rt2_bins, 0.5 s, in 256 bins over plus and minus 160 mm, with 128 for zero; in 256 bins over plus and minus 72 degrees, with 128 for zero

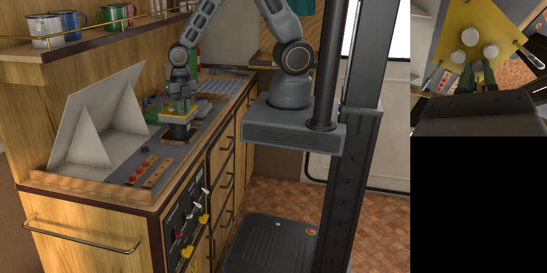R 399 157 931, 0 0 -100, -67 -75 0, 21. Base. Camera -80 1121 1341, 34 -83 -44, -93 -37 -2

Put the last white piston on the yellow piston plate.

0 128 128 131 128 128 128 158 128 128 128
